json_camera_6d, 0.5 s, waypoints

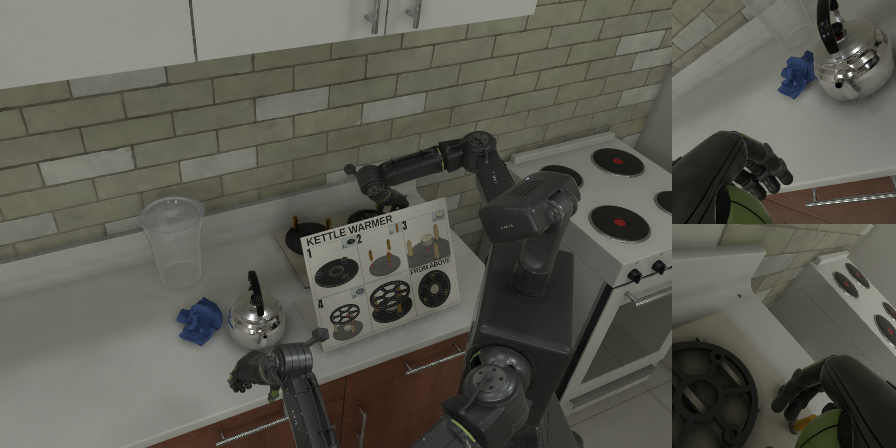R 151 -12 1775, -4 78 63, 76 -39 53, 30, tips 15 24 124, 24 69 125, 7 70 125, -10 40 66, -21 39 60. L -156 346 1267, -4 78 63, 74 44 -50, 42, tips 15 -18 124, 21 -75 126, 4 -76 125, -13 -76 122, -28 -78 109. Base. Camera 1206, 5 -77 -63
{"right": {"position": [0.151, -0.012, 1.775], "rotation": [-0.652, -0.499, 0.570, 0.757, -0.387, 0.527], "gripper": 0.030, "thumb": [0.015, 0.024, 0.124], "index": [0.024, 0.069, 0.125], "middle": [0.007, 0.070, 0.125], "ring": [-0.010, 0.040, 0.066], "little": [-0.021, 0.039, 0.060]}, "left": {"position": [-0.156, 0.346, 1.267], "rotation": [0.666, -0.448, 0.596, 0.745, 0.441, -0.501], "gripper": 0.042, "thumb": [0.015, -0.018, 0.124], "index": [0.021, -0.075, 0.126], "middle": [0.004, -0.076, 0.125], "ring": [-0.013, -0.076, 0.122], "little": [-0.028, -0.078, 0.109]}, "base": [0.000, 0.000, 0.000]}

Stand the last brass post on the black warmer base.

{"right": {"position": [0.239, 0.003, 1.767], "rotation": [-0.432, -0.576, 0.694, 0.901, -0.240, 0.361], "gripper": 0.030, "thumb": [0.015, 0.025, 0.124], "index": [0.024, 0.069, 0.125], "middle": [0.007, 0.071, 0.125], "ring": [-0.010, 0.040, 0.066], "little": [-0.021, 0.039, 0.059]}, "left": {"position": [-0.156, 0.346, 1.267], "rotation": [0.668, -0.450, 0.593, 0.744, 0.444, -0.500], "gripper": 0.043, "thumb": [0.015, -0.018, 0.124], "index": [0.021, -0.075, 0.126], "middle": [0.004, -0.076, 0.125], "ring": [-0.013, -0.076, 0.122], "little": [-0.028, -0.077, 0.109]}, "base": [0.000, 0.000, 0.000]}
